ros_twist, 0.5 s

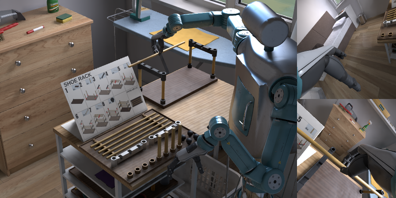R 364 -633 260, 0 0 -100, 55 -83 0, 7, tips 15 34 124, 24 55 126, 7 56 125. L 443 311 234, 0 0 -100, -100 0 0, 96, tips 15 12 123, 21 -106 124, 4 -106 125. Base. Camera 811 1601 1362, -15 -84 -52, -98 17 0

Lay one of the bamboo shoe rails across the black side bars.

right_twist: {linear: {x: -0.159, y: -0.171, z: -0.023}, angular: {x: 0.00, y: 0.00, z: 0.00}}
right_gripper: {position: 0.000}
right_thumb: {thumb_x: 0.000, thumb_y: 0.000, thumb_z: 0.000}
right_index: {index_x: 0.000, index_y: 0.000, index_z: 0.000}
right_middle: {middle_x: 0.000, middle_y: 0.000, middle_z: 0.000}
left_twist: {linear: {x: 0.000, y: 0.000, z: 0.000}, angular: {x: 0.00, y: 0.00, z: 0.00}}
left_gripper: {position: 0.096}
left_thumb: {thumb_x: 0.000, thumb_y: 0.000, thumb_z: 0.000}
left_index: {index_x: 0.000, index_y: 0.000, index_z: 0.000}
left_middle: {middle_x: 0.000, middle_y: 0.000, middle_z: 0.000}
cmd_vel: {linear: {x: 0.000, y: 0.000}, angular: {z: 0.000}}
